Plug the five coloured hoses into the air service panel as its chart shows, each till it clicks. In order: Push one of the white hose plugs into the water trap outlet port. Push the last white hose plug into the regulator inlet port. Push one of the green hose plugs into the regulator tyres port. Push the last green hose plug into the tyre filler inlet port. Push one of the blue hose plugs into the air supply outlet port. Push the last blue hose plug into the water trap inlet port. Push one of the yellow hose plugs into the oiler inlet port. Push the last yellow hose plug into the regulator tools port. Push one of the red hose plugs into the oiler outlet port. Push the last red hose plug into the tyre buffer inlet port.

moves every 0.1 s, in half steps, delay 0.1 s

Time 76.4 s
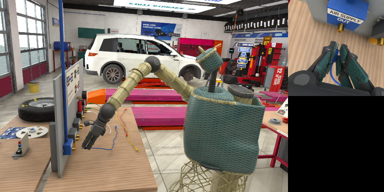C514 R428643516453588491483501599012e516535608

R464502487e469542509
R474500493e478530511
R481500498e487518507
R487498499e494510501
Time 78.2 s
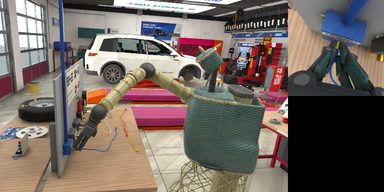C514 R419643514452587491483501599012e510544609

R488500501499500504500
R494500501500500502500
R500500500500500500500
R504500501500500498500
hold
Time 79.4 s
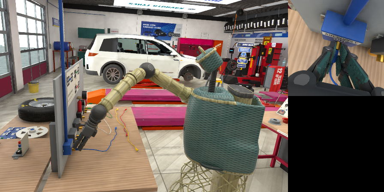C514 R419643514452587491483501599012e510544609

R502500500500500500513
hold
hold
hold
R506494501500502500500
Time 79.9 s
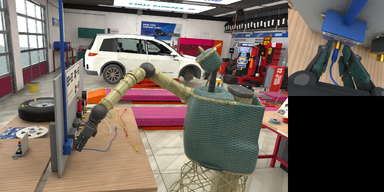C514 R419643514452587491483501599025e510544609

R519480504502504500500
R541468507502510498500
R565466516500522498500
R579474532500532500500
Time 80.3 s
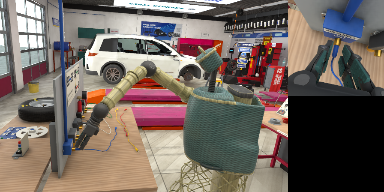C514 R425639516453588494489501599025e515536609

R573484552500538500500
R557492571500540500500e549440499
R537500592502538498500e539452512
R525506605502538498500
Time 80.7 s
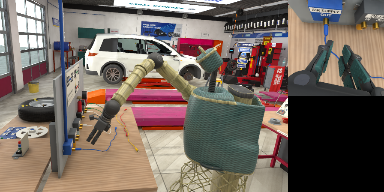C514 R439636528452588507516501599025e526522610

R521510612500540498500
R521512614500540498500
R519510613502540498500
R519510615502540500500
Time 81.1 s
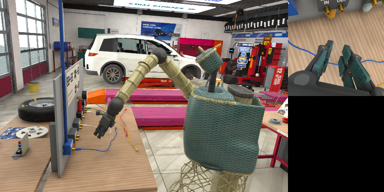C514 R443638551457588519543501590025e530516616

R519510613502540500500e519476522
R521510612500540498500e515480523
R519510613500540498500e513482530
R519510615502540500500e509486533
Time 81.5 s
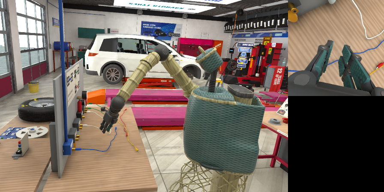C514 R447640575465588530567501574025e534511623

R521510612502538500500e507490533
R520512610500538498500e506490536
R520514610500540498500e503494534
R520522610502540500500e497500531
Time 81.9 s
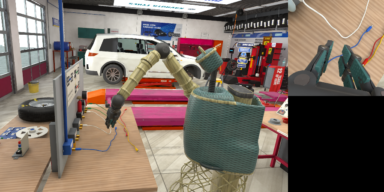C514 R451643599475589539585501552025e536509630

R519532604502538500500e490506529
R518542599500538500500e483512526
R518550590500536500500e478520521
R515548577502532500500e477522517
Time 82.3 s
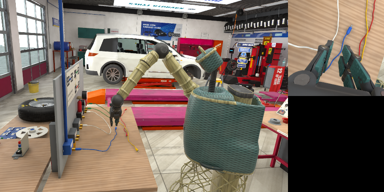C514 R455651622487589544597501526025e532511637

R510536553502522500500e480518511
R504522530500514500500e487512505
R503510514
hold
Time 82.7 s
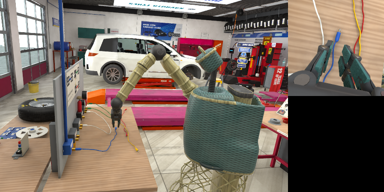C514 R457658632495589546599500511025e529514638

hold
R502500498
hold
hold
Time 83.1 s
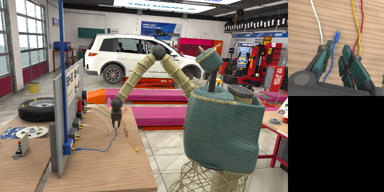C514 R457658632495589546599500511025e530514638

hold
hold
R499506513
R496512529500502500500
R492520549498504500500
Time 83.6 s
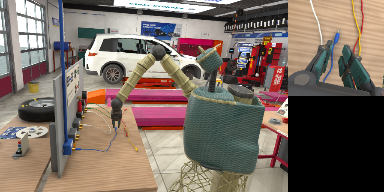C514 R456659635495589546599500511025e529515640

R491524559498506500500
R493532553
R494538540500502500500
R496534519
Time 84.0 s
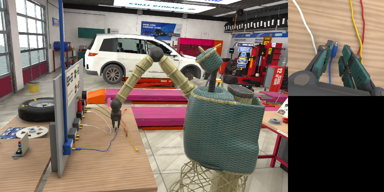C514 R454666646496589545600500508025e525519646

R500524508
hold
hold
R500502500
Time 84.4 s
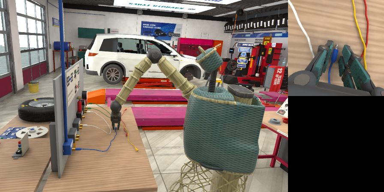C514 R454669647496589545600500508025e523520645

hold
R500502500500500500475
hold
hold
hold
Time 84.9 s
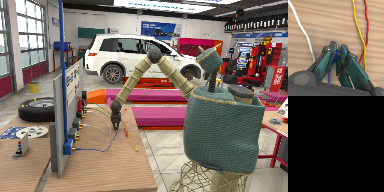C514 R454669647496589545600500508012e523521646

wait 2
R500482498500494500500
R497460497500486500500
R495446485500476500500
R490444474500470500500
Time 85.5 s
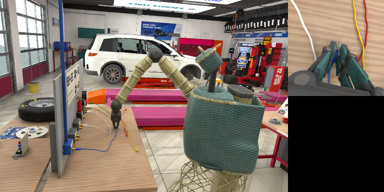C514 R454664646493589545599500515012e528516647

R484448465500466500500
R484454463500464500500
R483456461500462500500
R483458459500462500500
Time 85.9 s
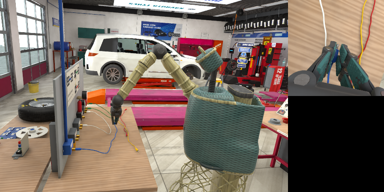C514 R451653638482589541592500540012e534510649

R480462457500462500500
R480470455500462500500
R479476451498464500500
R478482447500464500500e505496503
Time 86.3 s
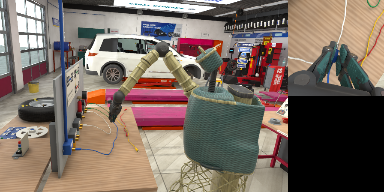C514 R447645629471589535577500564012e537508652

R477488444500462500500
R475492442500462500500
R475494444498462500500
R475496442498462500500
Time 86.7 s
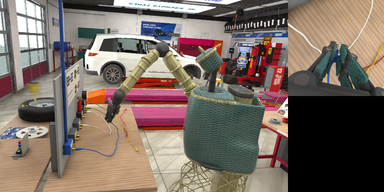C514 R442643617462589525556500583012e536509653

R477496442498462500500
R476496440500462502500
R475496442500462502500
R475496442498462500500
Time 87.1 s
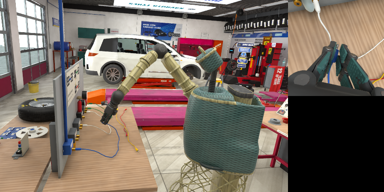C514 R436642604456589514530500595012e532513655

R470500449498462498500
R464504459498464500500
R456512469498464500500
R452514478500466500500
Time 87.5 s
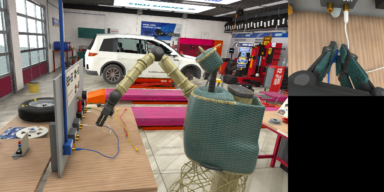C514 R430642594454589500503501600012e526521662

R461514488500474500500
R474510493498484502500
R487504499498492502500
hold
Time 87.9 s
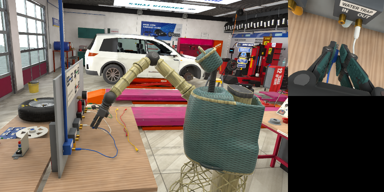C514 R422644591454589492486502599012e521528667

hold
hold
R485498495500498500500
R468500493500496500500
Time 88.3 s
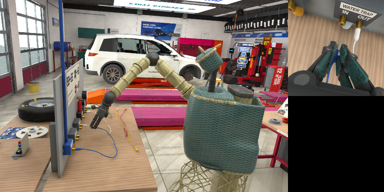C514 R422644592454589492486502599012e520529667

R453502492500496500500
R447500491500496500500e476530491
R457498491e479526490
R468498493e484520493
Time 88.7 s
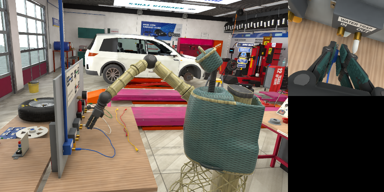C514 R411644590455589491483502598012e515535666

R479500496e490512494
R487498497
R493500497
hold
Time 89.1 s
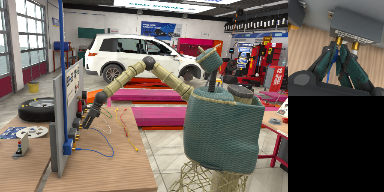C514 R408644589455589491483502598012e514537665

hold
hold
R494500499
R487500497499500504500
R483500498
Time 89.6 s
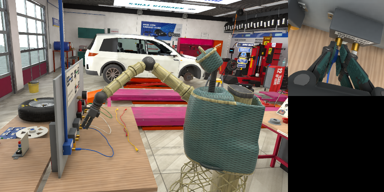C514 R407644589455589490483502598012e513538665

R483500498499500506500
R477500497
R475500497499500506500
hold
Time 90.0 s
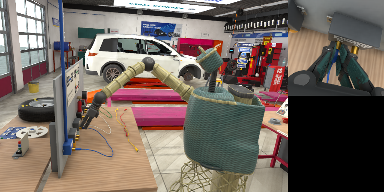C514 R405644589454588491483502598012e512539664

hold
R483500498
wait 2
R489500498499500504500
R494500499498500502500
R500500500500500500500
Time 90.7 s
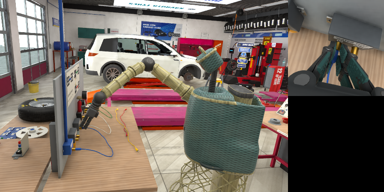C514 R405644589454588490483502598012e512539665

R504500499
R506500499
R506500499500500498500
hold
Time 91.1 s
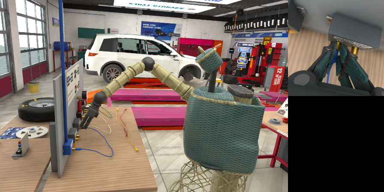C514 R405644589454588490483502598012e513538665

hold
R502498500500500500500
hold
hold
hold
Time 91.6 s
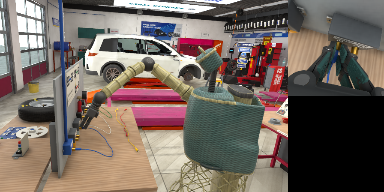C514 R405644589454588490483502598012e513539665

R500498500
hold
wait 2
R502498500500500500513
hold
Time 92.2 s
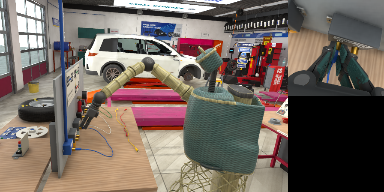C514 R405644589454588490483502598012e513539665

hold
R500500500
hold
R508492500500496500500
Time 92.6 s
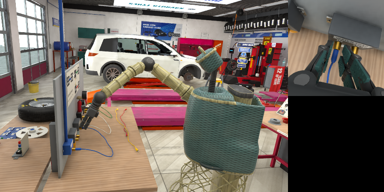C514 R405644589454588490483502598025e513539665

R523478501502492500500
R538470504502484498500
R550474505500474498500
R555482508500468498500
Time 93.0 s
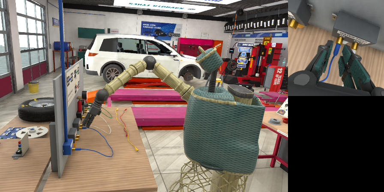C514 R412639589456589485471501596025e517536673

R557486508500464498500
R560492503500462500500
R560498501500462500500
R559506497500462498500
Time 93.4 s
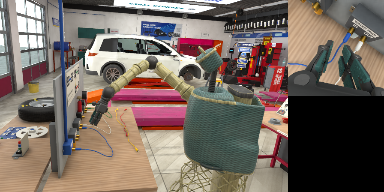C514 R425637591461588475447501584025e521538688

R558514493500462498500
R559520491502462498500
R559520491502464498500
R559518489500464498500
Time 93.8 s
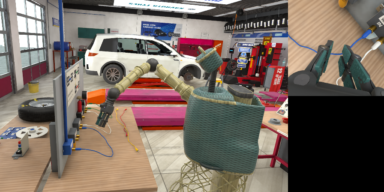C514 R438640589470589466425500567025e523545698

R559520489500462498500
R559520491500462498500
R559522489500462498500
R557520489500464498500
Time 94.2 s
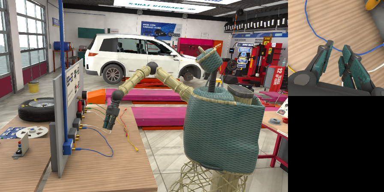C514 R450644588480589459410500544025e523553707

R559520489500464498500
R558518491500462500500
R559520491500462500500
R559520491500464498500
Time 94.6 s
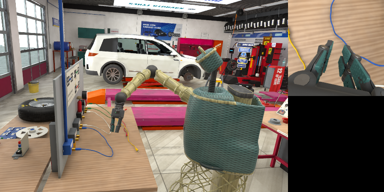C514 R463648586492589455402500517025e523561712

R561520489500462498500
R559518489500462500500
R559518491500464500500
R560520493500464498500e495522503
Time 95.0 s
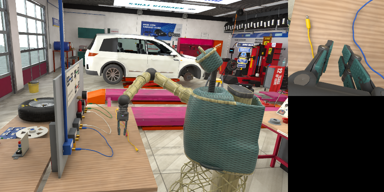C514 R476652584504589455401499490025e522568715

R561520491500462498500e492522502
R561520491500464498500
R558518491500466500500
R546514494500472500500
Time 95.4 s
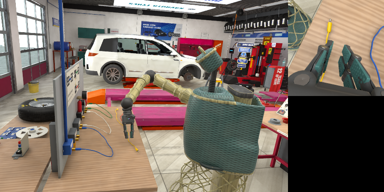C514 R489657583516589457407500464025e521572715

R532510495502480500500
R520506496502490498500
hold
R502500500
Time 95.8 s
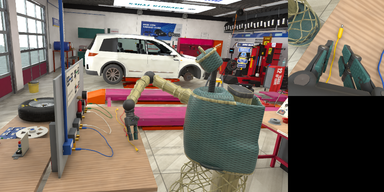C514 R493658582520589460411500455025e519574715

R500500500500500500500
hold
R504502491
R509504477
R517510457498502502500
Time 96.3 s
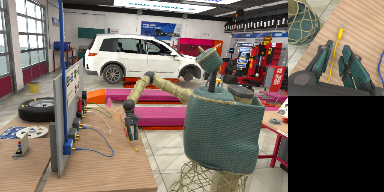C514 R494659581520589459411500455025e518574713

R526514439498504502500
R529522438498504500500
R525532447498504500500
R515536466
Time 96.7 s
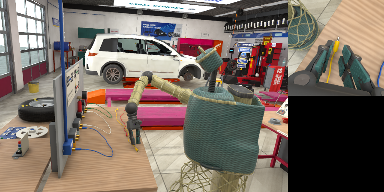C514 R499663569519589458410499457025e512573703

R507528484
R503516495
hold
hold
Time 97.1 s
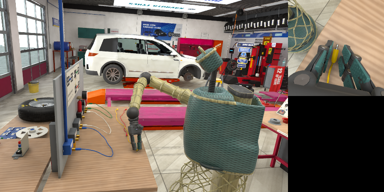C514 R501667566518589458409499458025e510574701

R500504500500500500475
hold
hold
hold
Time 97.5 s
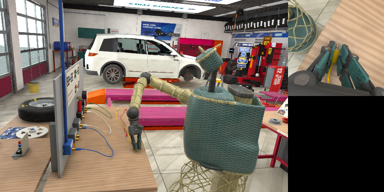C514 R501667566518589458409499458012e510574701

hold
hold
R498484498500506500500
R493464497500514500500
R480452494500524500500
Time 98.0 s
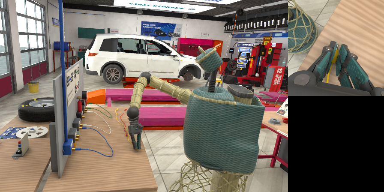C514 R500664565517589457407499463012e511571701

R467454491500532500500
R457462489500538500500
R450468488500538502500
R448470487500538502500
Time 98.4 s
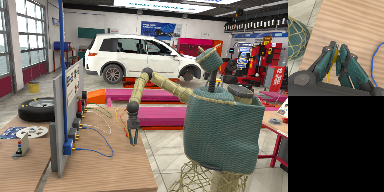C514 R492656563505589454401499488012e514561699

R450472486500540500500e511440467
R448476487500540500500
R446476487500538502500
R446480487500538502500
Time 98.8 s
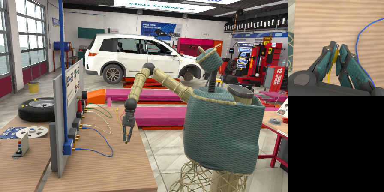C514 R481650560492589455401500516012e516550692

R444482488500540500500
R446484485500540500500
R444486486500538502500
R444486486500538502500
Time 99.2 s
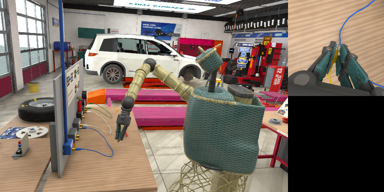C514 R469647557480589459410500544012e517539681

R444486488500540500500
R444484488500540500500
R446486487500538502500e509456428
R444486486500538502500e510458424
